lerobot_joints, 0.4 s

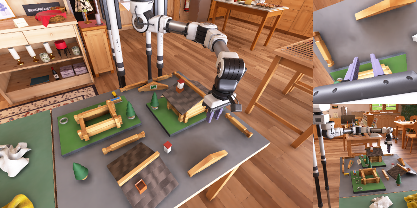R joints -47 87 87 75 94 92 -34, 846 96 912, 0 0 -100, 10 -100 0, 30. Torso joints 661. Base. Camera 1160 -268 1372, -69 26 -67, 35 94 0
{"j1.pos": -46.6, "j2.pos": 87.0, "j3.pos": 87.1, "j4.pos": 75.3, "j5.pos": 93.6, "j6.pos": 91.8, "j7.pos": -34.1, "grip.pos": 27, "t1.pos": 661.3, "forward.pos": 0.0, "left.pos": 0.0, "turn_left.pos": 0.0}

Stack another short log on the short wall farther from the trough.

{"j1.pos": -50.0, "j2.pos": 85.0, "j3.pos": 89.2, "j4.pos": 65.4, "j5.pos": 94.9, "j6.pos": 88.5, "j7.pos": -20.4, "grip.pos": 27, "t1.pos": 661.3, "forward.pos": 0.0, "left.pos": 0.0, "turn_left.pos": 0.0}
